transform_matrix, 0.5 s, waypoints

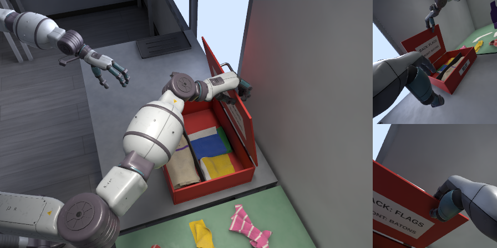R 1014 -131 434, 53 0 -85, 85 1 53, 16, tips 21 40 153, 30 76 155, 6 76 154. L 634 280 240, 29 -31 -91, -74 53 -42, 85, tips 21 -5 153, 30 -110 154, 6 -111 154. Base. Camera 601 -808 1254, 20 59 -78, 95 -32 0
right matrix: -0.008 0.847 0.532 1.014 1.000 0.010 -0.001 -0.131 -0.007 0.532 -0.847 0.434; gripper: 0.016; thumb: 0.021 0.040 0.153; index: 0.030 0.076 0.155; middle: 0.006 0.076 0.154
left matrix: -0.609 -0.738 0.293 0.634 -0.790 0.531 -0.307 0.280 0.071 -0.418 -0.906 0.240; gripper: 0.085; thumb: 0.021 -0.005 0.153; index: 0.030 -0.110 0.154; middle: 0.006 -0.111 0.154
base: 0.000 0.000 0.000

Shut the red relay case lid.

right matrix: -0.008 0.837 0.547 0.953 1.000 0.008 0.002 -0.131 -0.003 0.547 -0.837 0.415; thumb: 0.022 0.040 0.153; index: 0.030 0.075 0.154
left matrix: -0.609 -0.738 0.293 0.634 -0.790 0.531 -0.306 0.280 0.070 -0.418 -0.906 0.240; index: 0.030 -0.111 0.154
